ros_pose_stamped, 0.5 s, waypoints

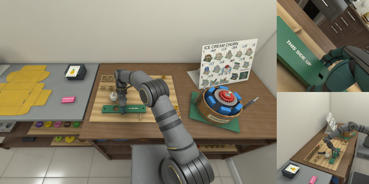R 408 245 869, 0 0 -100, -100 1 0, 48, tips 13 9 104, 20 70 105, 5 70 105. Base. Head 0 52. Camera 15 160 1542, 61 0 -79, 0 -100 0
pose: {position: {x: 0.4083, y: 0.2454, z: 0.8691}, orientation: {x: -0.704, y: 0.710, z: 0.001, w: 0.001}}
gripper: {position: 0.0485}
thumb: {thumb_x: 0.0127, thumb_y: 0.0086, thumb_z: 0.1044}
index: {index_x: 0.0201, index_y: 0.0697, index_z: 0.1054}
middle: {middle_x: 0.0054, middle_y: 0.0697, middle_z: 0.1052}
base: {forward: 0.0000, left: 0.0000, turn_left: 0.000}
head: {pan: -0.001, tilt: 0.909}

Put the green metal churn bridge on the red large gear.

pose: {position: {x: 0.4084, y: 0.2454, z: 0.8917}, orientation: {x: -0.704, y: 0.710, z: 0.001, w: 0.001}}
gripper: {position: 0.0335}
thumb: {thumb_x: 0.0149, thumb_y: 0.0389, thumb_z: 0.0981}
index: {index_x: 0.0190, index_y: 0.0554, index_z: 0.1034}
middle: {middle_x: 0.0053, middle_y: 0.0537, middle_z: 0.1012}
head: {pan: -0.003, tilt: 0.908}
